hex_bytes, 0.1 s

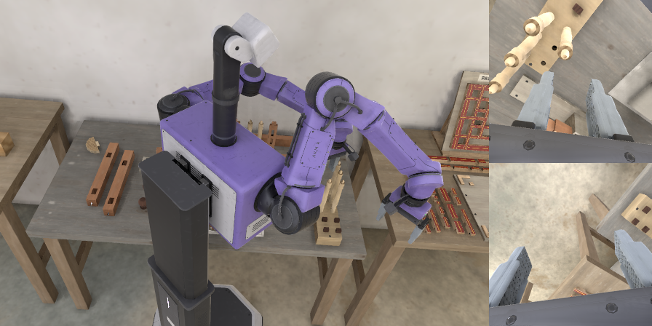R 496 886 687, 0 100 0, -68 0 73, 94. L 371 1005 1032, -1 100 0, -90 -1 -43, 38. Base. Camera 1276, 5 69 72, 100 -7 0

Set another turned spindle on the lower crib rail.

80080080080080080000081280180C800800800974800800800
